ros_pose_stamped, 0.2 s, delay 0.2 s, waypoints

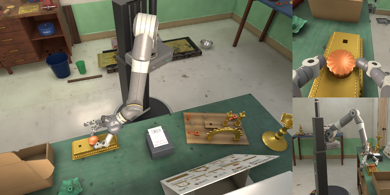R 307 -569 61, -22 -83 -51, -96 27 -1, 58, tips 0 -42 176, 30 99 175, 0 39 178, -30 98 175. Base. Camera 911 -705 960, -53 44 -72, 64 77 -1
pose: {position: {x: 0.3071, y: -0.5693, z: 0.0610}, orientation: {x: 0.524, y: -0.694, z: 0.304, w: 0.389}}
gripper: {position: 0.0580}
thumb: {thumb_x: 0.0000, thumb_y: -0.0419, thumb_z: 0.1756}
index: {index_x: 0.0303, index_y: 0.0987, index_z: 0.1752}
middle: {middle_x: 0.0000, middle_y: 0.0394, middle_z: 0.1778}
ring: {ring_x: -0.0303, ring_y: 0.0981, ring_z: 0.1755}
base: {forward: 0.0000, left: 0.0000, turn_left: 0.000}

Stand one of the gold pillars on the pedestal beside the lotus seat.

pose: {position: {x: 0.3071, y: -0.5696, z: 0.0620}, orientation: {x: 0.524, y: -0.694, z: 0.305, w: 0.389}}
gripper: {position: 0.0679}
thumb: {thumb_x: 0.0000, thumb_y: -0.0472, thumb_z: 0.1757}
index: {index_x: 0.0303, index_y: 0.1184, index_z: 0.1626}
middle: {middle_x: 0.0000, middle_y: 0.0446, middle_z: 0.1778}
ring: {ring_x: -0.0303, ring_y: 0.1232, ring_z: 0.1582}
